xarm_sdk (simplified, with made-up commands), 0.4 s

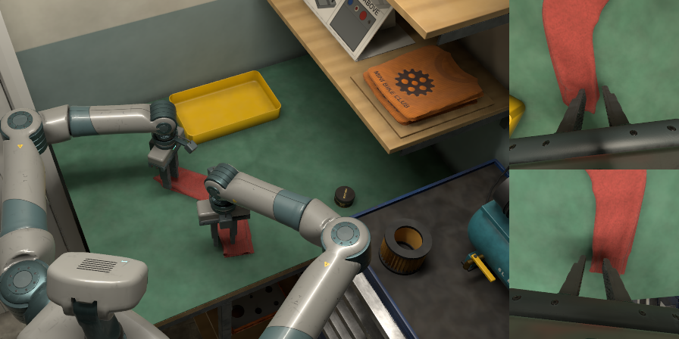R 530 82 43, 1 0 -100, 69 -72 0, 34. L 613 327 42, 0 0 -100, -98 -19 0, 34. Base. Camera -187 -430 1449, 54 32 -78, 54 -84 3
right.set_servo_cartesian([530.2, 82.2, 42.9, 179.9, -0.5, 43.9])
right.set_gripper_position(226)
left.set_servo_cartesian([612.8, 326.9, 41.8, -179.9, -0.1, -79.0])
left.set_gripper_position(226)
base.move(0.0, 0.0, 0.0)

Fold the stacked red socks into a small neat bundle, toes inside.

right.set_servo_cartesian([510.5, 46.5, 110.8, 179.8, -0.5, 44.1])
left.set_servo_cartesian([610.1, 337.4, 78.2, -180.5, -0.8, -54.1])
left.set_gripper_position(352)
base.move(-0.1, 0.0, 0.0)
